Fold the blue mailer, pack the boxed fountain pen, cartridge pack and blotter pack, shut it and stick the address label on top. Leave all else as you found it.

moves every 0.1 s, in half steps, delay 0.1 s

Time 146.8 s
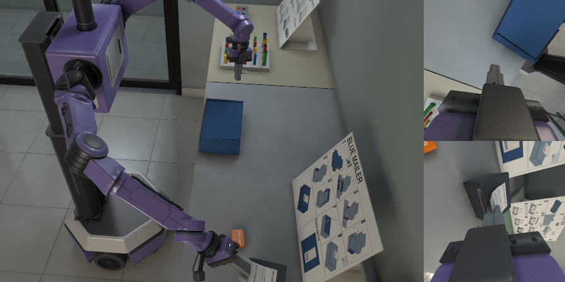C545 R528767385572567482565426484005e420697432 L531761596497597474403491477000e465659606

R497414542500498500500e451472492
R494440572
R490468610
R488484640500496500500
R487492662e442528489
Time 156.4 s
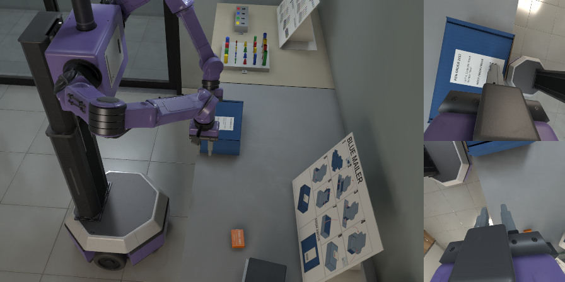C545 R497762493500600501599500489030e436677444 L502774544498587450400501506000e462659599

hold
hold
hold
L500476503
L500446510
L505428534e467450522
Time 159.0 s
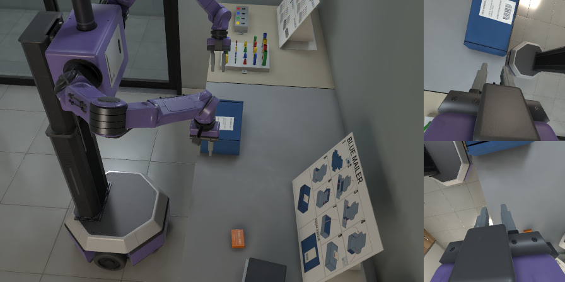C545 R498762493500600500599500489030e436676444 L511751597498586450400501506032e453644616

hold
hold
hold
hold
hold
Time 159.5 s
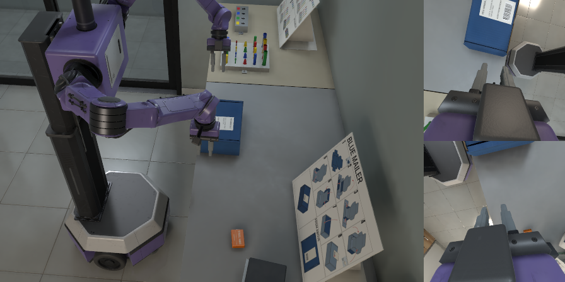C545 R498762493500600500599500489030e436676444 L511751597498586450400501506032e453644616

done
